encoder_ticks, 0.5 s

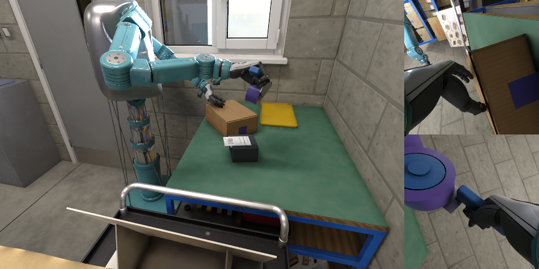R joints -50 53 45 117 -11 -34 50, 361 -650 1171, 42 -64 -64, 79 -9 61, 0, tips 44 73 100, 20 37 99, 5 37 67. L joints 49 0 -92 53 -15 16 -6, 453 -181 936, 69 -55 -46, 59 80 -7, 70, tips 14 -4 124, 21 -90 125, 4 -89 125. Torso joints 472. Base. Camera -134 -1227 1409, 35 80 -49, 91 -41 -3
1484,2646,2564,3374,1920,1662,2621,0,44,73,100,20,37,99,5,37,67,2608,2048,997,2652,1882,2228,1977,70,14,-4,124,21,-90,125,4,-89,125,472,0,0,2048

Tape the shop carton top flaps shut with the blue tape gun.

1495,2717,2551,3244,1827,1911,2615,0,39,88,86,20,31,93,4,39,59,2601,2040,998,2630,1883,2237,1977,55,24,-9,124,24,-87,126,4,-89,125,473,0,0,2048
